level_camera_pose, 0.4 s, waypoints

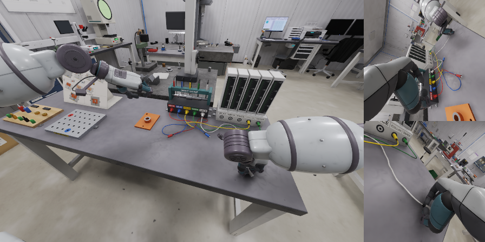R 299 532 261, 7 99 -14, 97 -4 24, 0, tips 24 45 131, 27 73 133, 9 54 85. L -188 283 509, 15 86 50, -99 17 1, 9, tips 24 -37 133, 26 -79 135, 9 -54 92. Base. Camera 534, 0 65 76, 100 0 0
R575633315507599486597496524000t500500500i500500500m500500500 L453571377515586550401517501009t500500500i500500500m500500500 B500500500

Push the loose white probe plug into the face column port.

R576618320507599487586501551000t502510495i502488495m500501494 Li500499500m500500499
